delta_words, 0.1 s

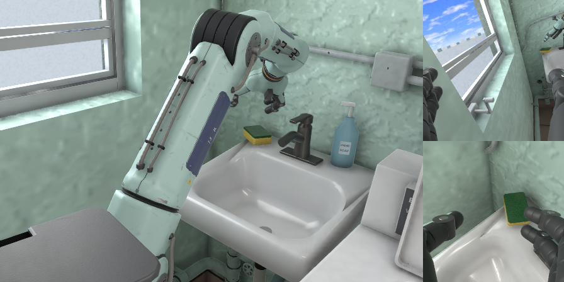R 137 389 1210, -19 70 69, 98 9 18, 86, tips 0 -55 177, 15 53 178, -15 53 178. L -605 184 621, 36 7 93, 89 28 -37, 152, tips 0 92 177, 15 -91 178, -15 -91 178. Camera 1440, 2 39 92, 100 -4 0

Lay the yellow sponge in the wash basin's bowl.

R right 20 down 27 away 36 tipnear 3 ccw 1 tipright 5 open 1i500501500m500501500 L right 0
